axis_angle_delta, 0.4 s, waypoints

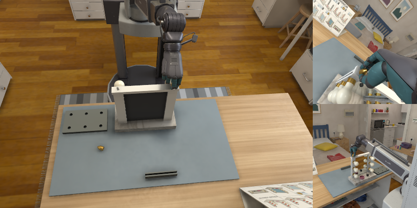R 642 127 309, 2 -2 -100, 100 3 2, 13, tips 15 33 121, 24 61 122, 7 61 123, -8 29 64, -17 31 56. Base. Camera 1184 1 973, -56 7 -83, 5 100 5

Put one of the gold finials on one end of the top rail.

position: 0.0 0.0 0.0; gripper: 1.6; thumb: 0.0 -0.2 0.0; index: 0.0 0.2 0.0; middle: 0.0 0.2 0.0; little: 0.0 0.0 0.1
base: 0.0 0.0 0.0
